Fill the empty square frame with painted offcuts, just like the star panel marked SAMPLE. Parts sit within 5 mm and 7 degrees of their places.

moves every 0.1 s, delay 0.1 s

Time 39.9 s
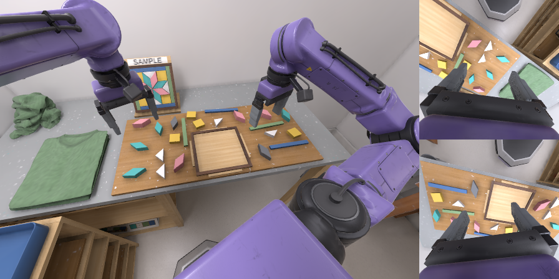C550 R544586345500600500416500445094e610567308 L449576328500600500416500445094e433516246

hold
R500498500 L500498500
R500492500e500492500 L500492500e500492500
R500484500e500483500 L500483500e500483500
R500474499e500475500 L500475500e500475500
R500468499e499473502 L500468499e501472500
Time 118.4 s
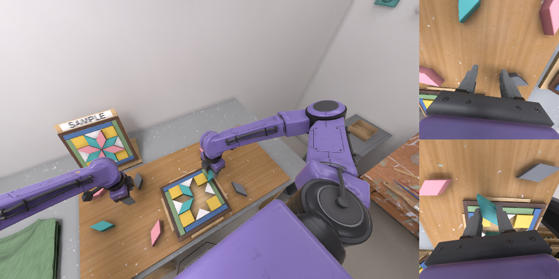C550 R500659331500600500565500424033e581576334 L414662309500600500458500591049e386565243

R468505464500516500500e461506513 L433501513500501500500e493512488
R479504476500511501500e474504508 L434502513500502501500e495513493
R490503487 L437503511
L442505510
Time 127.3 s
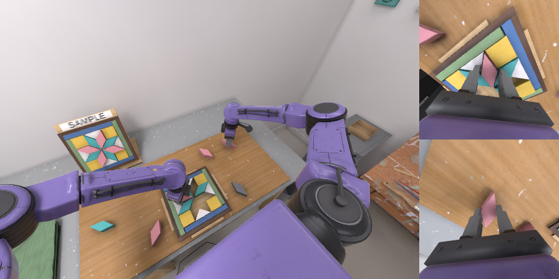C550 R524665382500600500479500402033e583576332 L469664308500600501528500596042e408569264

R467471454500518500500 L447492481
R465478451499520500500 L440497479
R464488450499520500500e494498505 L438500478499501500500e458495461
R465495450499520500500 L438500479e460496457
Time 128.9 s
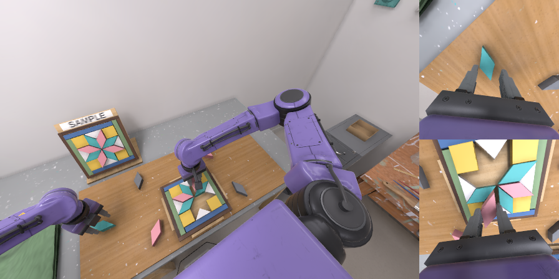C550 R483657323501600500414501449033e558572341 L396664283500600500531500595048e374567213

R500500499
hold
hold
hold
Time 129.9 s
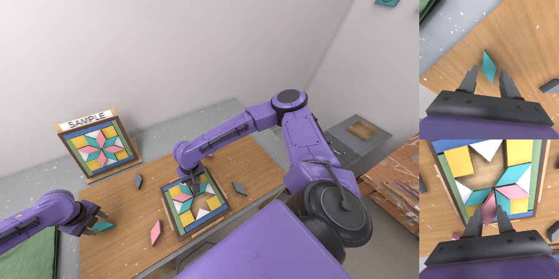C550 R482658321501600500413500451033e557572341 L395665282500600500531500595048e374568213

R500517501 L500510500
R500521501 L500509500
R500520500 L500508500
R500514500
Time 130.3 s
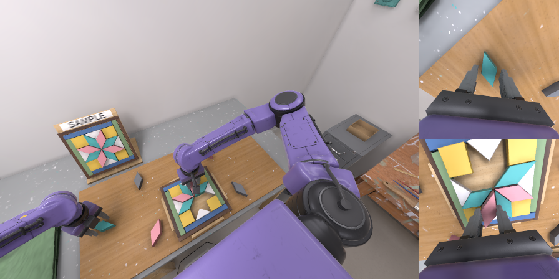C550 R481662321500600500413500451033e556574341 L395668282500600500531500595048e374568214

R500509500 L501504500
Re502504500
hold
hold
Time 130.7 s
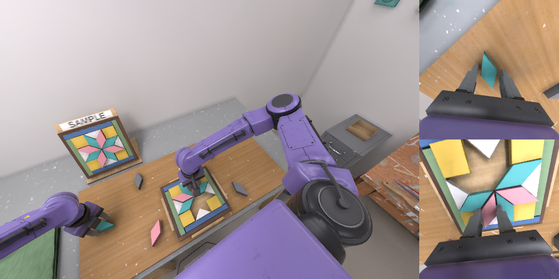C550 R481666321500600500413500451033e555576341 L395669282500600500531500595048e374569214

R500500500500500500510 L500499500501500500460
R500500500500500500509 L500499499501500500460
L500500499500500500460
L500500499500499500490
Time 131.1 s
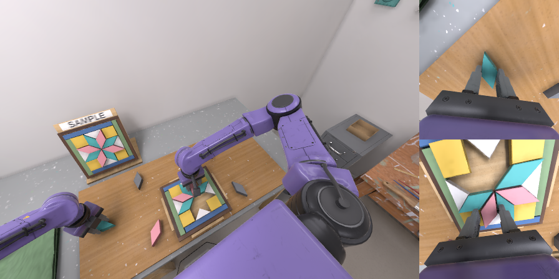C550 R481666321500600500413500451042e555576341 L395669282500600501531499595033e374569214

R501499500 L501499500500500500490
R501495503 L508493502500502500490
R503490508 L518485504500504500500
R507488524 L534475507500507500500
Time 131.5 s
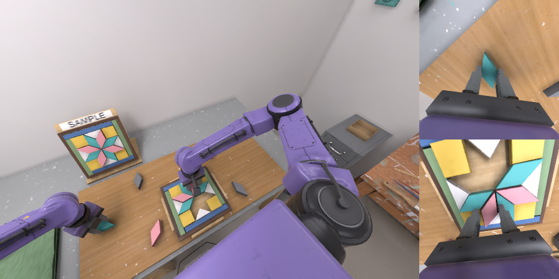C550 R482665322500600500413500451042e556576341 L397667282500600501532500595033e374568215

R512490541500499500506e521496497 L548469510500510500500e505486518
R516494556e525500496 L557471512499513500500e507487526
R518497563500498500500 L560478513499513500500
R519500566500498500500 L560488513500513500500
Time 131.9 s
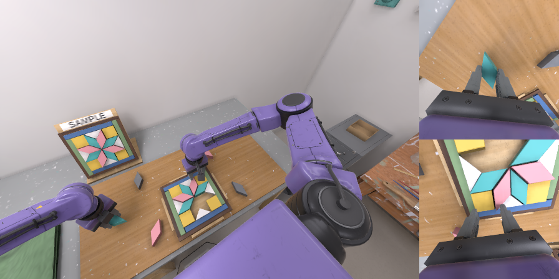C550 R485663336499600500413499450048e562575341 L412659286500600500543500590033e375565220

R519502566 L559495512500513499500
R518503563500498500500 L559499512500514499500e520500543
R516504557501498500500 L560500511500514499500e523503543
R512504544 L560500512500513500500e526504543
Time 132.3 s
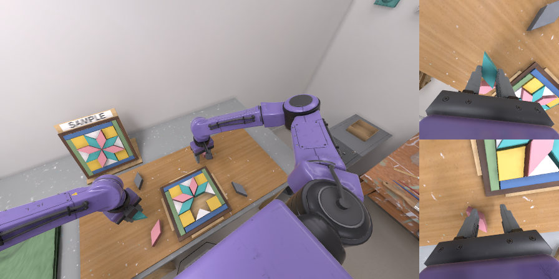C550 R491664358500600499415499448048e566575340 L432657290500600500556500583033e381562234

R509503530501499500500 L560499512500513500500e528504541
R505502516 L560499512500513500500
L560500512501513499500
L559500512501513499500e538507537
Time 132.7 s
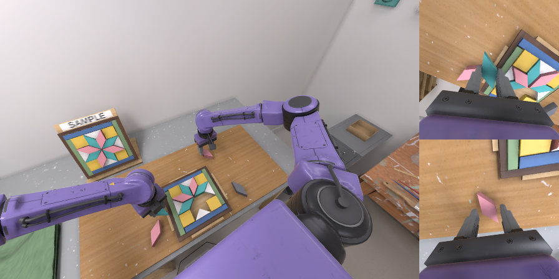C550 R494664368500600500415499447048e566576339 L453657294499600500569501573033e391564249

L559500512501513499500e538509533
L560500512500514500500e542510532
L559501512500513500500e543512529
L557503511500513500500
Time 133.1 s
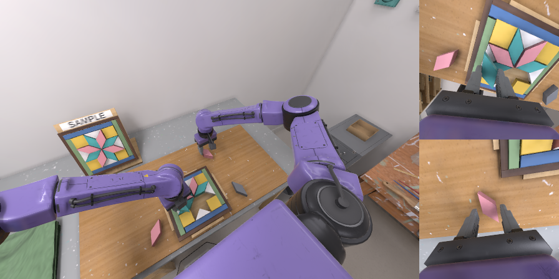C550 R494664368500600500415500447048e566576340 L473657299500600500579500561033e404566261

L553505510501512499500
L540505508501509499500
L527504506501506499500
L513502503
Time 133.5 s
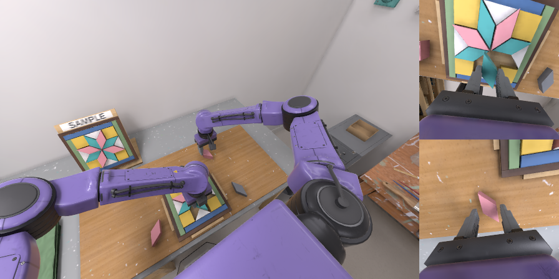C550 R494665368500600500415500447048e566577339 L489659302500600500586500550033e419570269

L505501501
hold
hold
hold
hold
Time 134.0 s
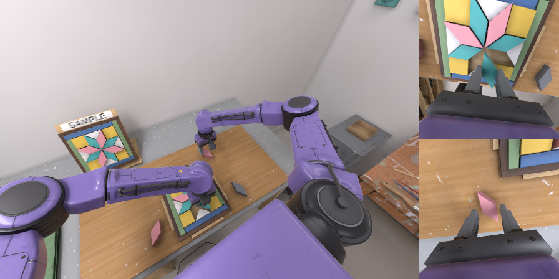C550 R494665368500600500415500447048e566577340 L492660303500600500587500549033e422571270

hold
R499502499 L499502501
R499505499 L499504501
R500507499 L499511501
R500507500 L500517500e503514501
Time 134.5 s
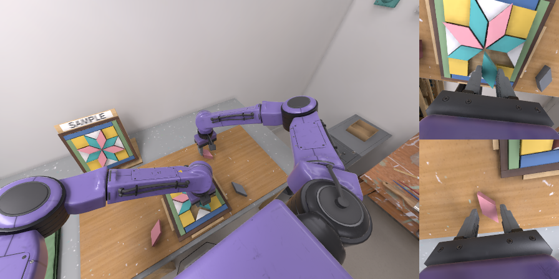C550 R494666368500600500415500447048e566577340 L492660303500600500587500549033e422571270

R500506500 L501521499
R500506500 L501520498
L501514499
R500503500 L501509498
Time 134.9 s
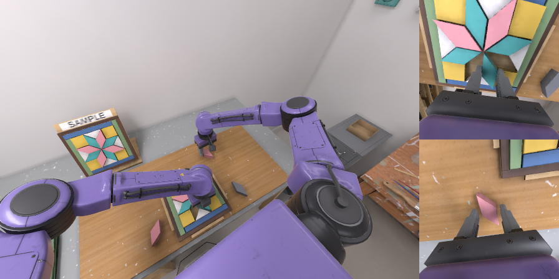C550 R494667368500600500415500447048e565577340 L492666303500600500587500549033e423575270

R500501500
hold
hold
R500500500500500499460 L500500500500500500510
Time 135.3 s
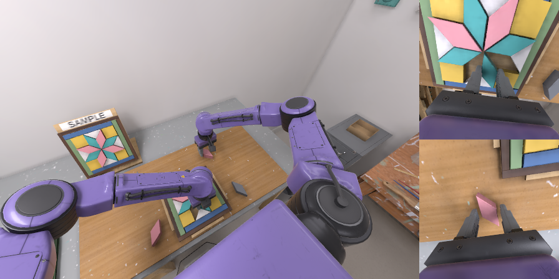C550 R494668368500600500415500447048e565578340 L492668302500600500587500549033e423576271

R500500500500500499460 L500500500500500500509
R500500500500500500461
hold
R500498498500499500500 L499499500
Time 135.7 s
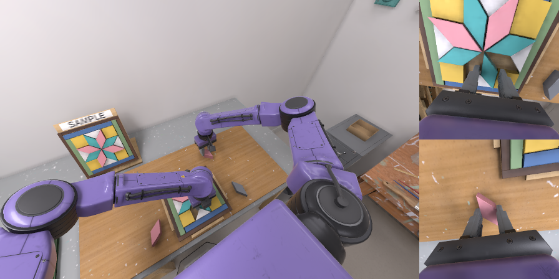C550 R494668368500600500415500447033e565577340 L492668303500600500587500549042e423576271

R500492491500495500500 L497494498500501500500
R500484481500490500500 L492488495
R499475466500486500500e516491496 L477484486500503500500
R499469452500483500500e519490495 L461485477500505501506e460483484
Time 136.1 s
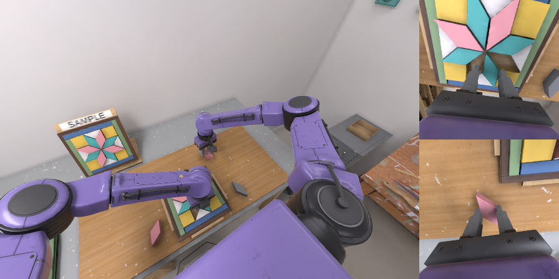C550 R494665364500600500419500441033e566576339 L490665301500600500588500548042e422575270

R499471443500481499500e518490495 L447489469500506501500e448485475
R500479439500480499500e514492497 L441495465499507500500e445489469
R500488439499480499500e507495497 L438499464499507500500e444490462
R500495439499480499500e503499499 L439502464499508500500e447491458
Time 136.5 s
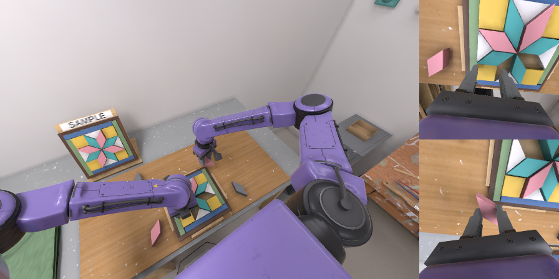C550 R494656346500600501434501425033e572574338 L473662292500600501591500542048e407570263

R500500439499480500500e499502500 L441503465499507501500e451493455
R500502439499480500500e495503502 L446504467499507501500e458498455
R500504442499480500500e491504503 L458505474499505501500e470499464
R500505447499481500500e489504504 L471505482500504500500
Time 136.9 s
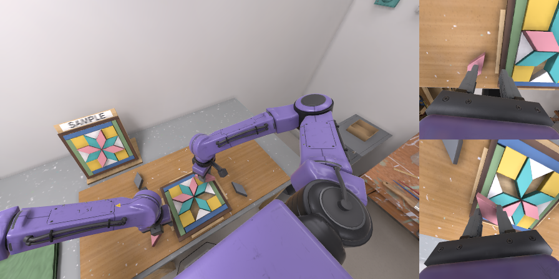C550 R494656325500600500454500411033e573574338 L454663280500600500594500534048e390568248

R500505459500484500500e489504504 L485504491
R501504473500487500500e492503503 L494502497
R501503486e494504501
R501501494499496500500e497501500
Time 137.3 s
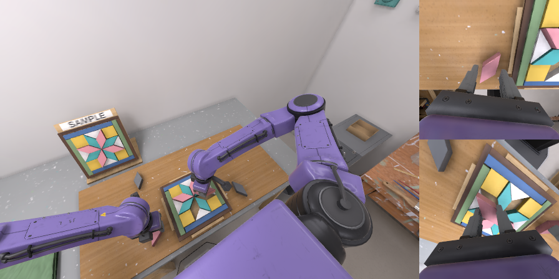C550 R494657312500600500471500404033e569574339 L449664277500600501595499532048e385568241

R500500498e500500500
hold
hold
R500500500
hold
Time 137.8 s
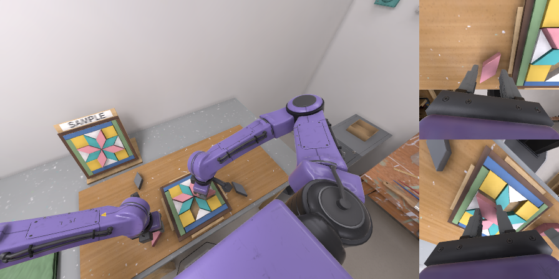C550 R494658311500600500473500404033e569575339 L449664277500600500595500532048e385568241

hold
R500501500 L500502499
R500504500501500500500 L500505499499500501500
R500511500 L500507499
R500517500 L500507500
R500520500 L500506500
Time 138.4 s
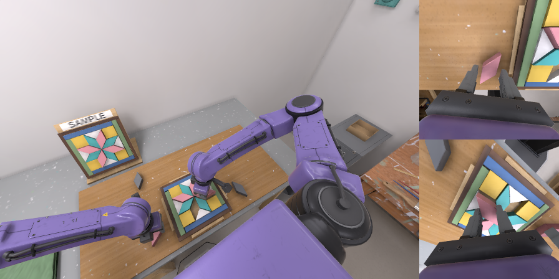C550 R494659311500600500473500404033e568576339 L449666277499600500595501532048e385568242

R500519500 L500505500
R500515500 L500504500
R500509500
hold
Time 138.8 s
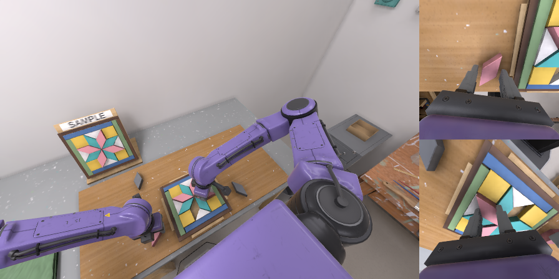C550 R494665311500600500473500404033e566578339 L449668277499600500595501532048e386569243

hold
hold
R500500499500500500510 L500500500500500500460
R500500499500500500509 L500500500500500500460
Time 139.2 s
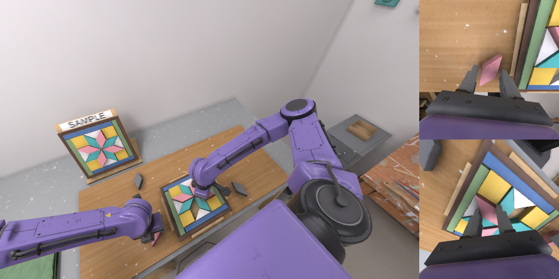C550 R494667311500600500473500404043e566579339 L449668277499600500595501532036e386570243

L500500500500500500464
R500500500
R500499500 L501499500
R502493502 L507493503500499500500
R506485505e514494497 L514485508500498500500
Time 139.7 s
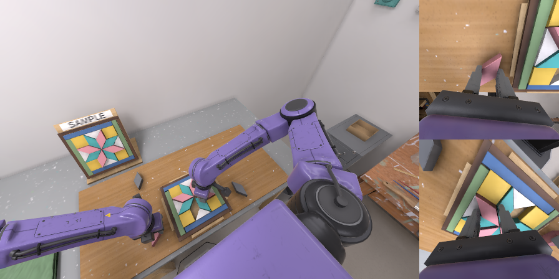C550 R494666311500600500473500404042e566579339 L449668277499600500595501532033e386570243

R517473513e532489491 L526475516500496500500
R530464522e547484483 L536470522500494500500
R539459530e560483474 L544473526500494500500
R544460533e562488467 L547481527500493500500
